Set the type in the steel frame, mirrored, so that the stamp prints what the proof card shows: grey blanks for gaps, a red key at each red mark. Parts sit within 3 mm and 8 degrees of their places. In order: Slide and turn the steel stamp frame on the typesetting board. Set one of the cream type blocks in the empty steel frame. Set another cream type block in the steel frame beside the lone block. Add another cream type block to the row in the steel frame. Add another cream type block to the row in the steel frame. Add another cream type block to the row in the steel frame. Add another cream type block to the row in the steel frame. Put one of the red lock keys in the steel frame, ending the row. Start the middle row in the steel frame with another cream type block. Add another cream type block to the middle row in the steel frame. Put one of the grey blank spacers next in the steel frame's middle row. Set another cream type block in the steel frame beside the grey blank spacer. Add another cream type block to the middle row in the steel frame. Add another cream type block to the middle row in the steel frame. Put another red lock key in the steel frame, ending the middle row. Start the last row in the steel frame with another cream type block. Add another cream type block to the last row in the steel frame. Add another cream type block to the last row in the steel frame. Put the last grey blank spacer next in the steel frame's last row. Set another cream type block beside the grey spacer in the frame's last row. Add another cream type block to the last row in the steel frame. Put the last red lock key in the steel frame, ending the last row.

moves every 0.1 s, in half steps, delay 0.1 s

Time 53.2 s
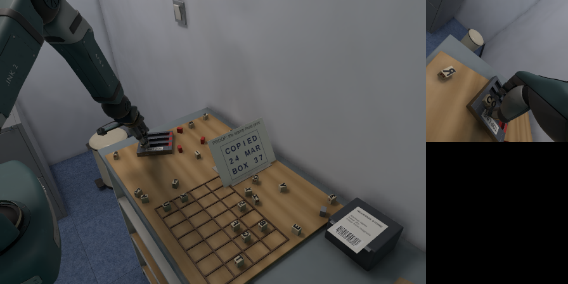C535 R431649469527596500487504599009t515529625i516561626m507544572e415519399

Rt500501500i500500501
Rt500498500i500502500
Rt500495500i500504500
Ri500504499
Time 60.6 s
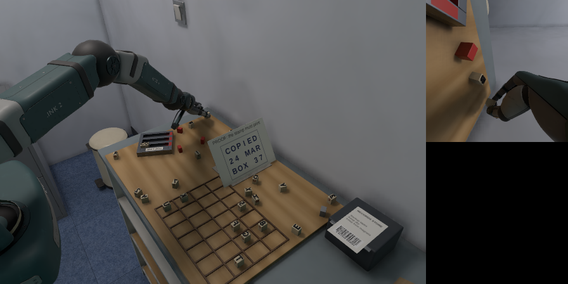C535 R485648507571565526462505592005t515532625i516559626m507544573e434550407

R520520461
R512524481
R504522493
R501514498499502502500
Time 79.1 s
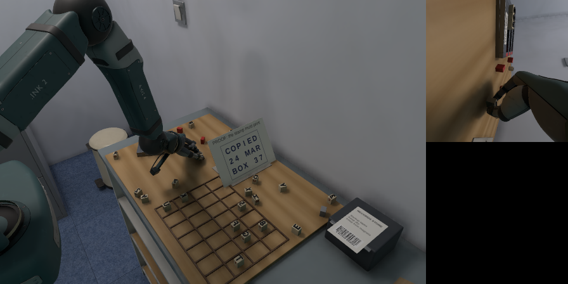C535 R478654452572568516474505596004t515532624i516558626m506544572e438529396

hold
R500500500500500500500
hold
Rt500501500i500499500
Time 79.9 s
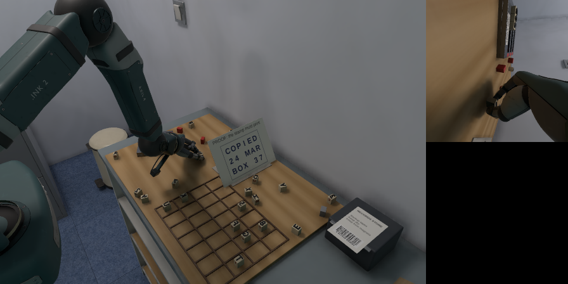C535 R478654452572568516474505596008t515530624i516561626m506544572e438529396

Rt500498500i499505500m500500501
hold
hold
Rm500500501
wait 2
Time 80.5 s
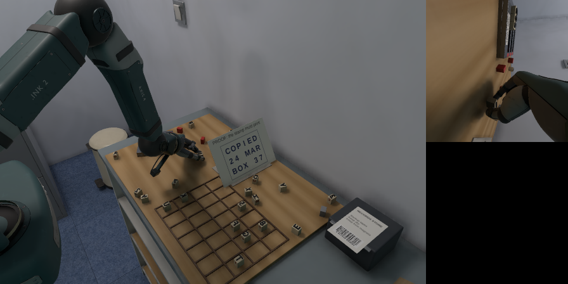C535 R478654452572568516474505596011t515528624i515565626m506544574e438529396

R500486500t500497500i500504500
R500470500502504504500
R504466500511518521500t500497500
R506474501518534539500
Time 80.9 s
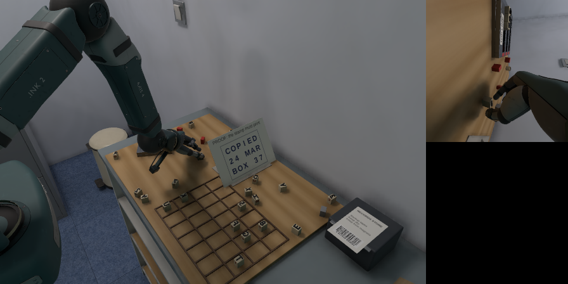C535 R478650452569571514478501598016t515526624i515568626m506544574e437525394

R504482500523548557500
R503486499528558565500
R501488498531564567500
R502490497533566568500
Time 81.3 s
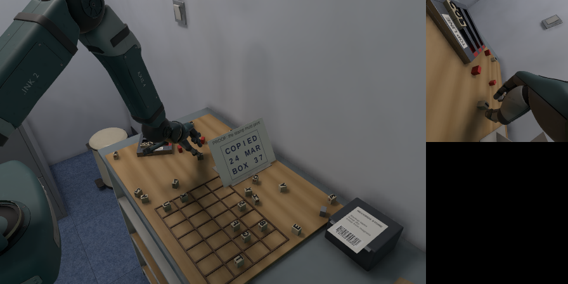C535 R477647452536593510522482596016t515525624i515569626m506544574e438521391

R502492497532566565500
R503494495532568565500
R501496494532568562500
R498500492529564559500
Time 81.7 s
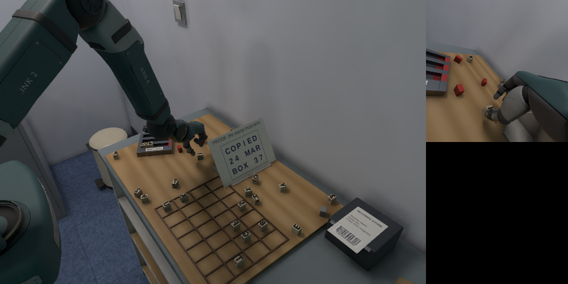C535 R476646452498597524571484568017t515525624i515569626m506544574e439519389

R494502491525556551500
R494504491521548542500
R495504492518538532500
R494502494513528525500
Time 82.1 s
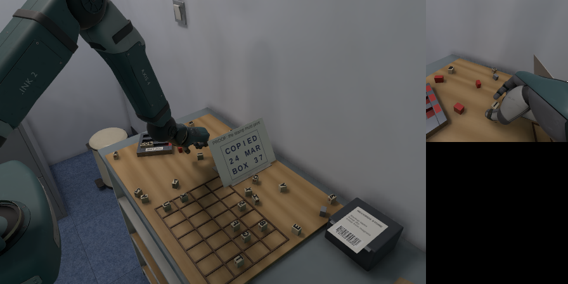C535 R474647451481588543593502537017t515525624i515569626m506544574e440519388

R495500497507518516500
R497500498504510509500
hold
R500500500502502501500
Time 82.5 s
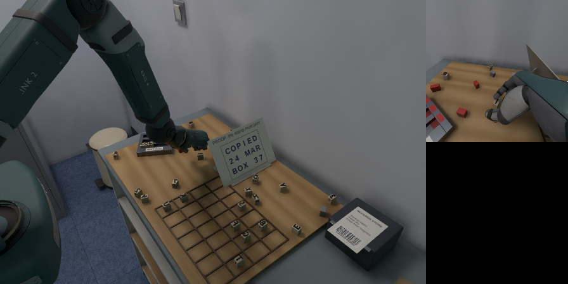C535 R473646451478585548595508529017t515525624i515569626m506544574e440519388

R500500500
hold
hold
R514502500500502500500
R526506500497502501500
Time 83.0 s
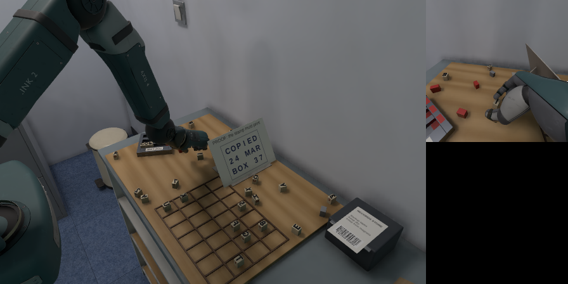C535 R475647451478585549596509528017t515525624i515569626m506544574e440519388

R529514499497502501500
R523520500498502499500
R513524501
R506522499
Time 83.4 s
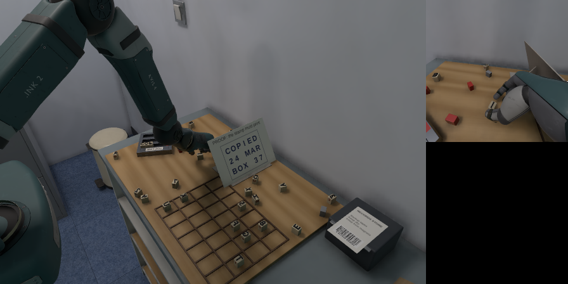C535 R479651451479585548596509527017t515525624i515569626m506544574e443523389

R501514498
hold
hold
Rt500506500i500494500
hold
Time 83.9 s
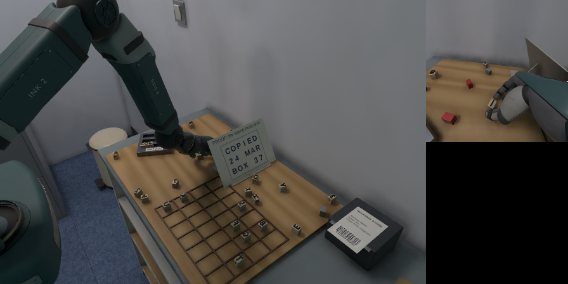C535 R479652451479585548596509527016t515525624i515568626m506544574e444525390

Rt500506500i500493500
Rt500505500i500493500
Rt500501500i500496499
Rt500501499m500499499
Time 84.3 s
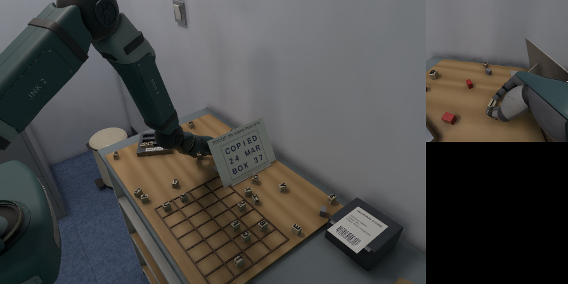C535 R479652451479585548596508527008t515530625i515562627m506544574e444524390

Rm500499498
hold
hold
hold
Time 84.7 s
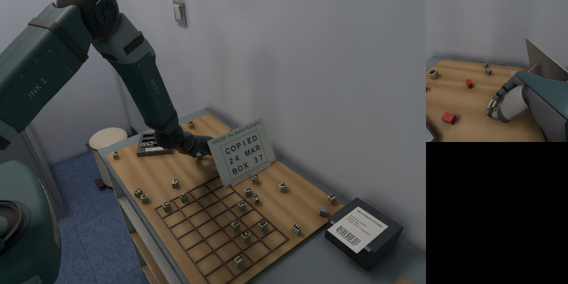C535 R479652451479585548596509527009t515529624i515561626m506543572e444525390

R502498501490492496500
R502498501480480494500
R503498502468464487500
R503498502461450483500
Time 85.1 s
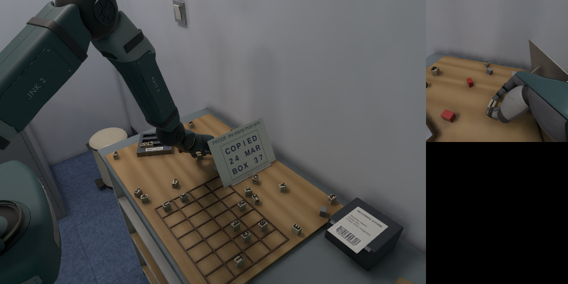C535 R479652451478590538593509535009t515529624i515561626m506543572e443523389

R502498501460440477500
R502498501462434474500
R502500501467432470500
R502500501471430468500
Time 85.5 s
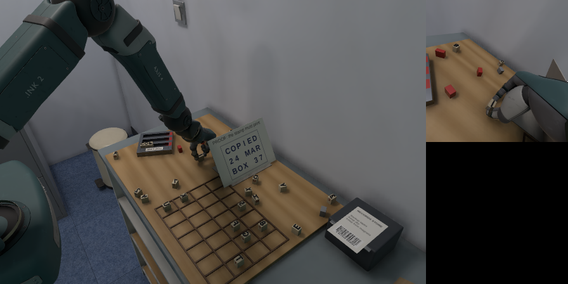C535 R480652449489599499568508573009t515529624i515561626m506543572e442523389

R501502498476430464500
R501502498479432461500
R499502497484436462500
R499502497488442462500
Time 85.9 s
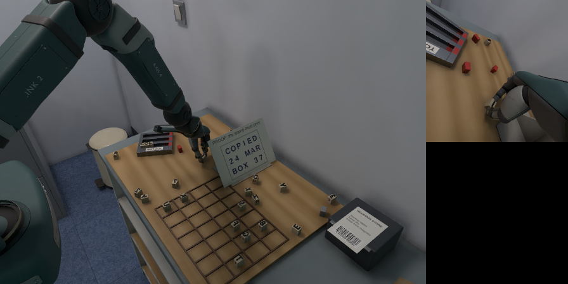C535 R481653449516598486532508594009t515529624i515561626m506543572e441523390

R499502497492454467500
R499502497497468475500
R500502500500480481500
R500502500500486488500
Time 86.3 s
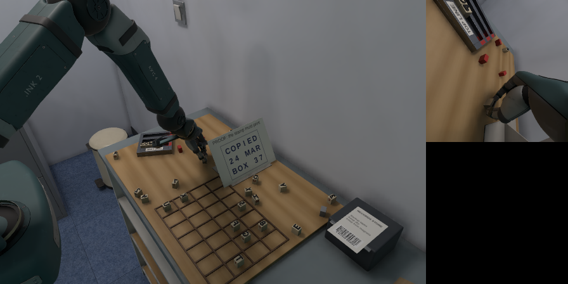C535 R482653448540591490505509599009t515529624i515561626m506543572e440523391

R501500498499490490500
R498494499500492493500
R493472503499496497500
R484454511498498503500
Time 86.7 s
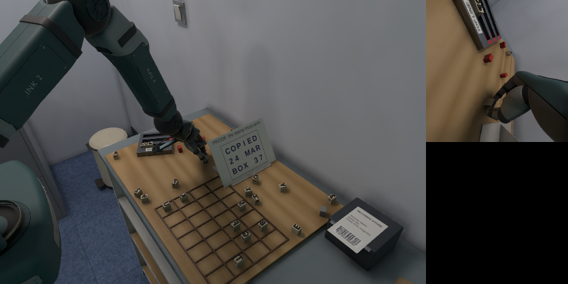C535 R482652449547588493498509600009t515529624i515561626m506543572e439521390

R452448531496498510500
R420458549495494516500
R396472560491494518500
R387488559490494520500
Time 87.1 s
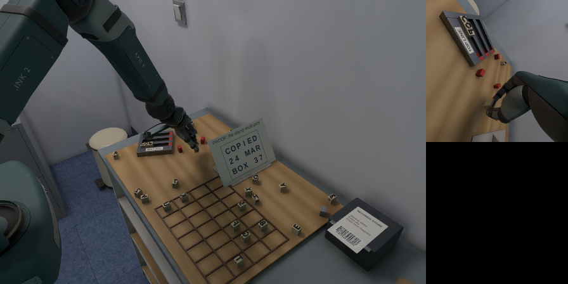C535 R467642457538592491494513599009t515529624i515561626m506543572e430515391

R388498555489492517500
R393504546492492514500
R409504535494494510500
R430506525496494507500
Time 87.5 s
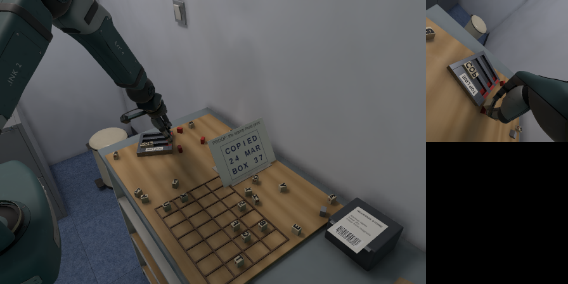C535 R448642466530594487488518598009t515529624i515561626m506543572e421516395

R454506516498496503500
R478508510499498502500
R491506506
hold
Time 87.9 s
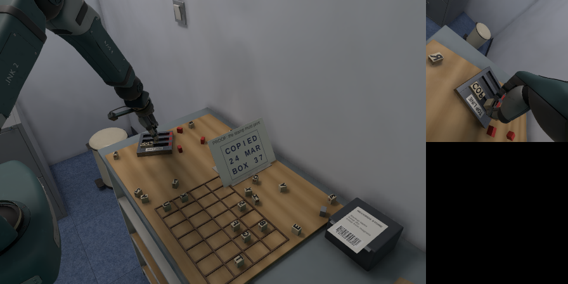C535 R440644469528595486485519597009t515529624i515561626m506543572e418518397

hold
R500500500
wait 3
R499506502498504503500
R498512503494508506500
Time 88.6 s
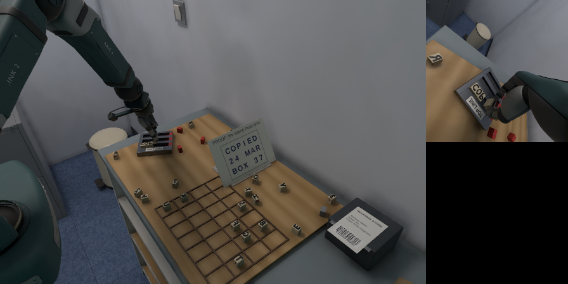C535 R440644469527595485486519597009t515529624i515561626m506543572e418518398

R498516503494506506500
R496514502495502504500
R496510500
R496508500
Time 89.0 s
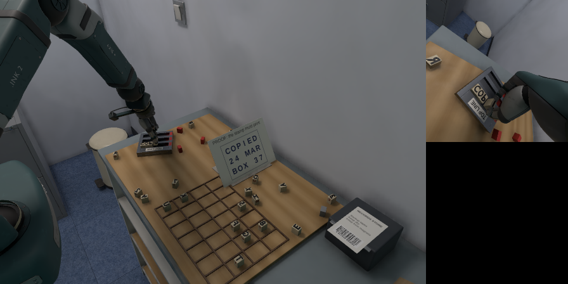C535 R439647470524595481488522597009t515529624i515561626m506543572e419521399

R496506502
R498502503
R498500499508500498500
R499502494517502496500
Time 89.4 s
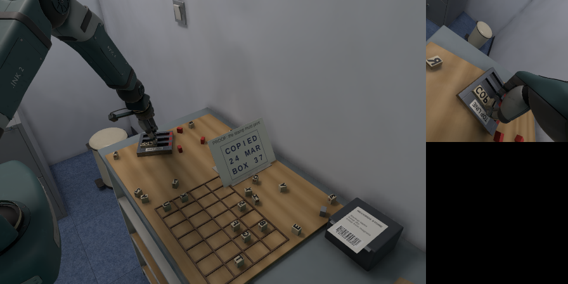C535 R439648470525595483488521597009t515529624i515561626m506543572e418521400

R496506491525502494500
R496510491525500494500
R497506493517500496500
hold
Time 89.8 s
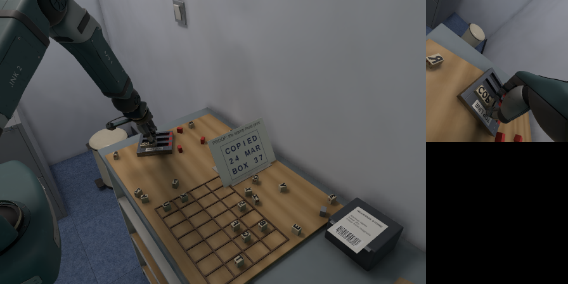C535 R438649469528596497489506599009t515529624i515561626m506543572e418520399

hold
hold
Rt500501500i500499500
Rt501500500i500500501
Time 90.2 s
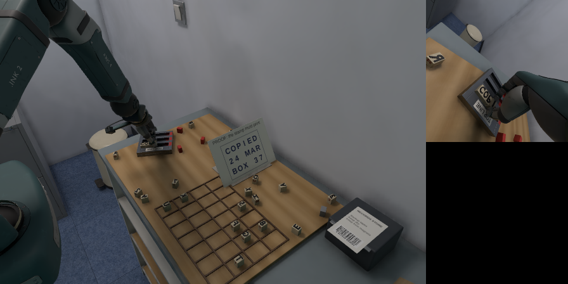C535 R438649469528596498489505599009t515529624i515561626m506543572e418520399

Rt500498500i500502500
Rt500496500i500504500
Ri500504499
Rt500499500i500505500m500500501
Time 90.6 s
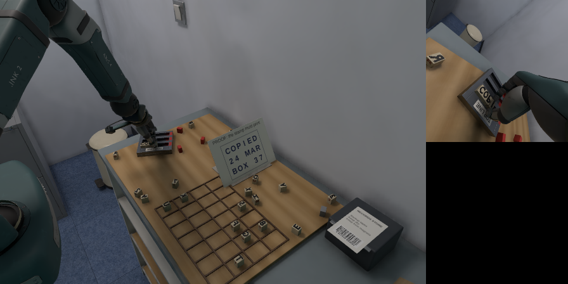C535 R438649469528596498489506599013t515525624i516564626m506543572e418520399

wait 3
Rm500500501
hold
hold
R501484494
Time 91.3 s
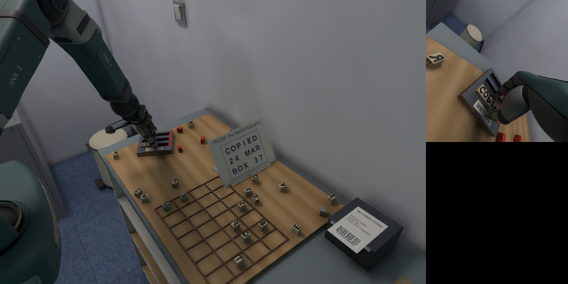C535 R438649469528596498489506599015t515526624i516568626m506543574e418520399

R507466485500502500500
R525460457500506500500
R543468423500512500500
R560474401501516498500
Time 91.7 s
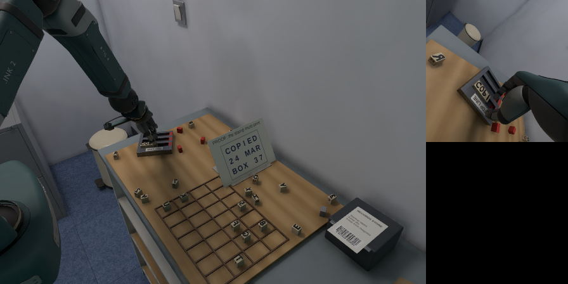C535 R444642458528596496495505600015t515526624i516568626m506543574e420512393

R570478393501520498500
R575482389498522499500
R577484388498524499500
R581486390499524497500
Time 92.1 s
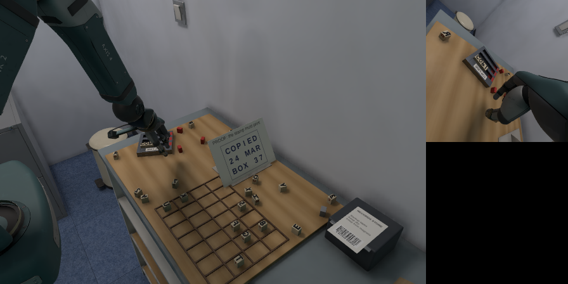C535 R456638438528596493509505599015t515526624i516568626m506543574e426505382

R582488391499526497500
R589490393498528496500
R595494397497530498500
R601498403497530498500
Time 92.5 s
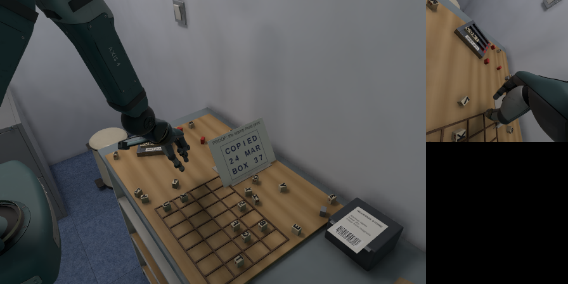C535 R473636417528595487529505596015t515526624i516568626m506543574e434501372

R607502409498530496500
R614506416498530496500
R618510421498528496500
R620512424498528496500
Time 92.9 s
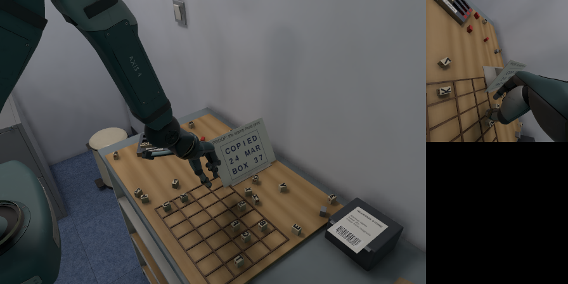C535 R495637400526594480548505588015t515526624i516568626m506543574e444503364

R623514428498526496500
R622516430498524496500
R622518430498522499500
R617520434498520499500
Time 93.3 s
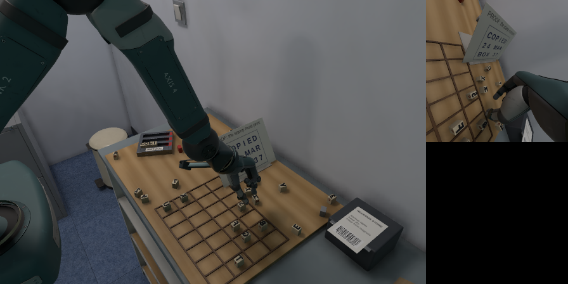C535 R519640386523594475563506578015t515526624i516568626m506543574e456509357

R609520439499518497500
R590518450499514497500
R570518464499510497500
R546516479
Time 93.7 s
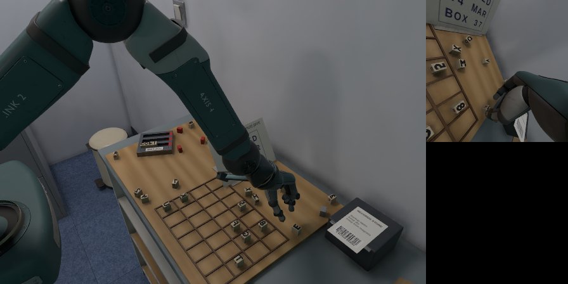C535 R538645375521594472571505570015t515526624i516568626m506543574e465517353

R526514488500502500500
R513508494500502500500
hold
R502502501
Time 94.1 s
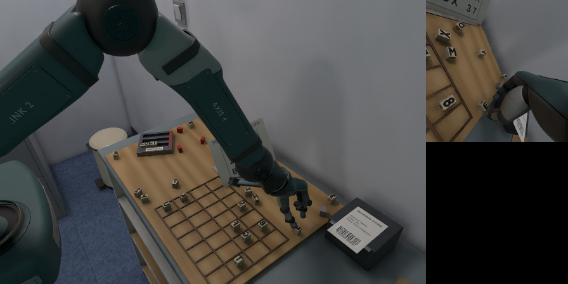C535 R541646374520594471572506569015t515526624i516568626m506543574e467520352

hold
hold
hold
R495514497
R490528496
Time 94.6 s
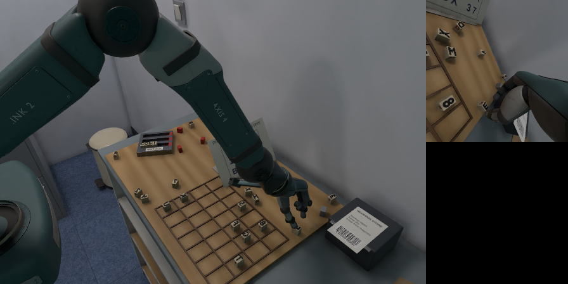C535 R541647374521594472572505570015t515526624i516568626m506543574e467520352

R492534497
R497528501
R500516500
R500508500502502501500
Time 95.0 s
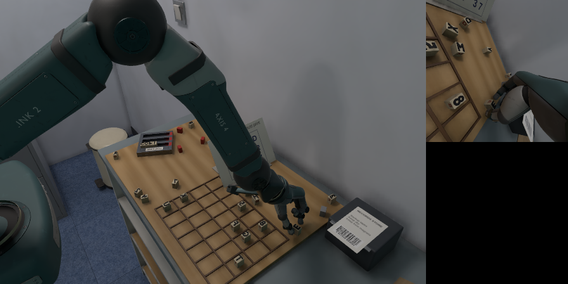C535 R540653374521594472572505570015t515526624i516568626m506543574e469524353

hold
R500500500500500500500
hold
hold
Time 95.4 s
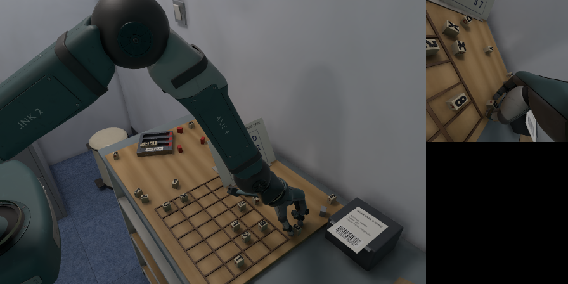C535 R540653374520594472572505569015t515526624i516568626m506543574e470524353

Rt500505500i500494500
hold
Rt500505500i500493500
Rt500504500i500493500
Rt500504500i500493500
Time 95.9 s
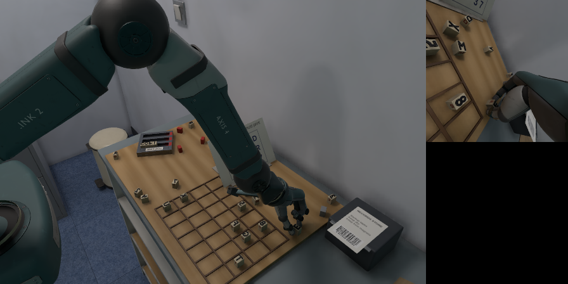C535 R540653374520594472572505569007t515531624i516561626m506543574e470524353

Rt500504500i501493500
Rt500502499i501496498
R498500499i501496498m500500499
Rm500500498
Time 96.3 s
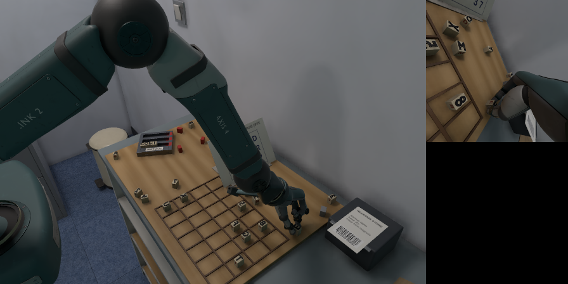C535 R539653374520594472572505569004t515531625i516557626m506543574e470524353

Ri500498499
hold
hold
R499482502
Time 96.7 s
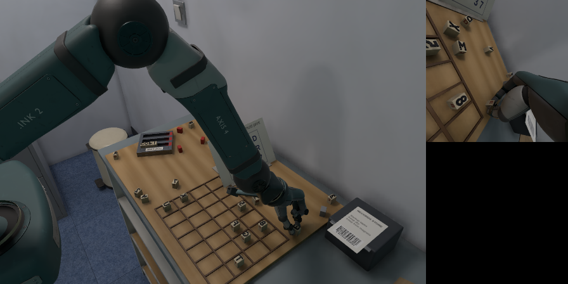C535 R539653374520594472572505569004t515531624i516557626m506543572e470524353

R490466505500498500500
R459462524500492500500
R427468541500488500500
R403474557500482500500
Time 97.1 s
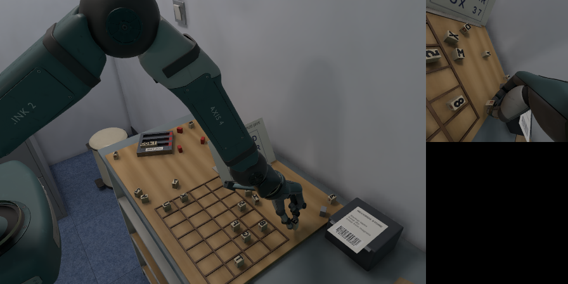C535 R534647377521594472570505572004t515531624i516557626m506543572e464517355

R392480562500480500500
R389484565499478502500
R387486564499476502500
R384488564500474500500
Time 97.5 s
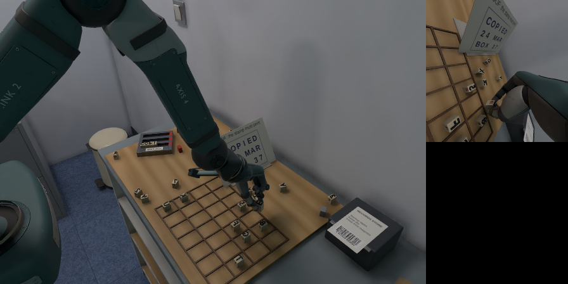C535 R512643389525594476558505581004t515531624i516557626m506543572e454509361

R381490565500474500500
R383494566499472502500
R383496566499470502500
R384500569500468500500
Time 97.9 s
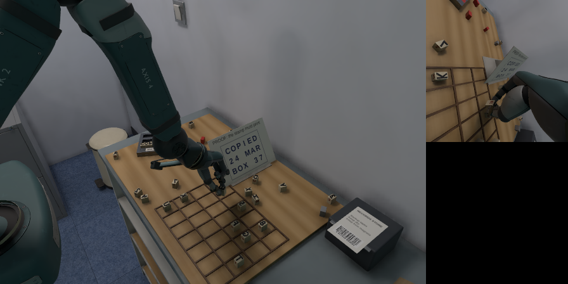C535 R489641402530594481541506591004t515531624i516557626m506543572e443504369

R383504570502468501500
R385506574501468503500
R389510579501466503500
R392516581500466500500
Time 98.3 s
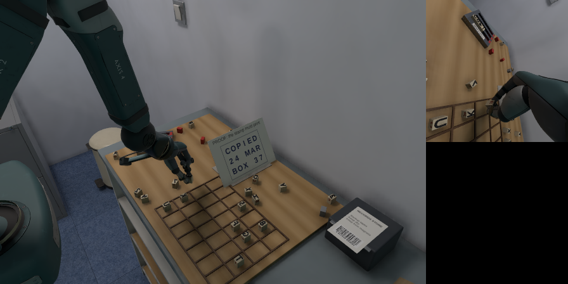C535 R463642418533594489516506599004t515531624i516557626m506543572e433504378

R396520583502466501500
R408522579502470501500
R421524573502476501500
R443530557501482503500
